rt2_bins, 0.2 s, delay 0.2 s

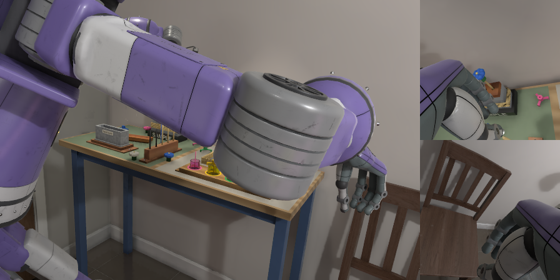R 580 -224 136, 0 0 -100, 99 10 0, 16, tips 15 32 124, 21 62 125, 4 62 125, -13 63 122. L 417 549 235, 0 -1 -100, -37 -93 1, 16, tips 15 -31 124, 21 -62 126, 4 -63 126, -13 -64 122. Base. Camera 101 -684 418, 34 90 -27, 94 -33 7

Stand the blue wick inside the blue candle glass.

0 128 128 128 128 128 128 213 128 128 128 128 128 128 128 128 128 128 128 128 118 155 105 127 128 153 212 128 128 128 128 128 128 128 128 128 128 128 128 128 128 128
